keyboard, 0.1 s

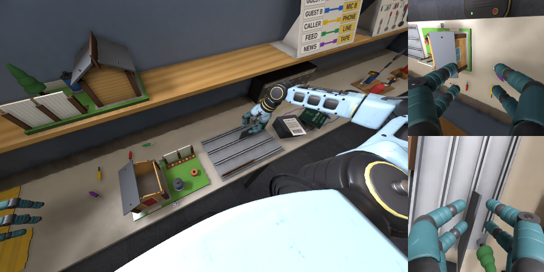R 226 520 430, -25 97 5, -66 -21 72, 26, tips 18 -21 131, 19 21 131, -19 21 131, -19 -21 131. L -456 410 30, 45 87 22, -78 50 -38, 49, tips 19 33 131, 19 -33 131, -19 -33 131, -19 33 131. Base. Head -26 54. Camera 1412, 0 81 58, 100 0 0

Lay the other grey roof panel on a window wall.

R> d19 f2 w12 k1 e3 l2
